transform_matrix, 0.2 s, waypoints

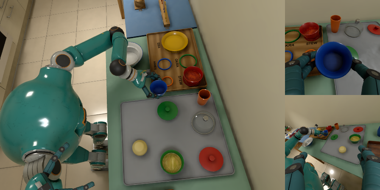R 244 -250 1125, 65 58 -50, 49 -82 -30, 126, tips 0 -75 146, 12 74 147, -12 74 147. L 535 124 918, 70 -12 -70, -17 -99 0, 72, tips 0 48 145, 12 -43 147, -12 -39 146. Base. Camera 516 -348 1761, -6 46 -88, 99 -6 -10
right matrix: 0.581 0.492 0.649 0.244 0.046 -0.816 0.577 -0.250 0.813 -0.305 -0.496 1.125; gripper: 0.126; thumb: 0.000 -0.075 0.146; index: 0.012 0.074 0.147; middle: -0.012 0.074 0.147
left matrix: 0.692 -0.165 0.703 0.535 -0.114 -0.986 -0.120 0.124 0.713 0.003 -0.701 0.918; gripper: 0.072; thumb: 0.000 0.048 0.145; index: 0.012 -0.043 0.147; middle: -0.012 -0.039 0.146
base: 0.000 0.000 0.000

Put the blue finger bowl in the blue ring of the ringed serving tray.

right matrix: 0.581 0.491 0.649 0.244 0.047 -0.816 0.576 -0.250 0.813 -0.304 -0.497 1.125
left matrix: 0.697 -0.079 0.712 0.548 -0.056 -0.997 -0.056 0.178 0.715 -0.001 -0.700 0.915; gripper: 0.057; thumb: 0.000 0.037 0.145; index: 0.012 -0.031 0.146; middle: -0.012 -0.031 0.145
